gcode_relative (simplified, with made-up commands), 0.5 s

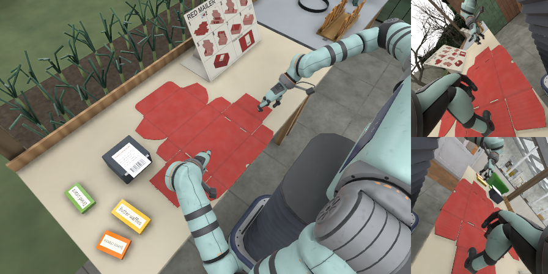R 366 -176 79, 3 8 -100, 40 91 8, 32, tips 13 9 91, 13 70 91, 5 36 62. L 383 184 90, 2 -9 -100, -37 93 -9, 32, tips 13 -9 91, 13 -70 91, 5 -37 62. Base. Camera 166 457 829, 33 -42 -84, -76 -65 3

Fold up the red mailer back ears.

T1 G91 G1 X-21.1 Y31.8 Z-30.9 A0.8 B-0.9 C14.4 S31.8
T2 G91 G1 X-29.6 Y19.4 Z-40.8 A-0.6 B-0.8 C-14.7 S31.7
